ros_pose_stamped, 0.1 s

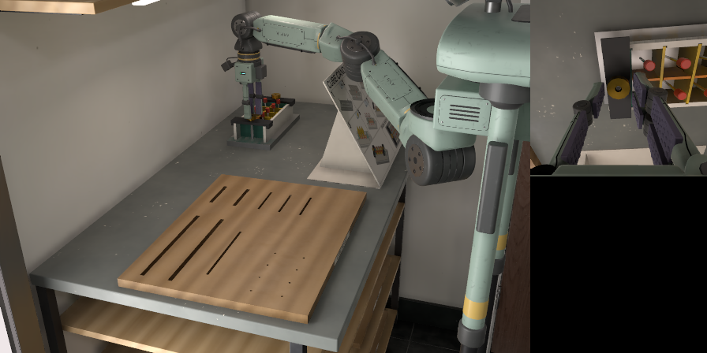R 826 -298 105, 0 0 -100, 3 -100 0, 35. Base. Camera 1 1219 690, 42 -81 -42, -89 -45 -3
pose: {position: {x: 0.8260, y: -0.2983, z: 0.1053}, orientation: {x: 1.000, y: 0.015, z: 0.000, w: 0.000}}
gripper: {position: 0.0354}
base: {forward: 0.0000, left: 0.0000, turn_left: 0.000}

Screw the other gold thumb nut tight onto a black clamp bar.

pose: {position: {x: 0.8259, y: -0.2983, z: 0.1018}, orientation: {x: 0.966, y: 0.259, z: 0.000, w: 0.000}}
base: {forward: -0.0002, left: 0.0000, turn_left: 0.000}
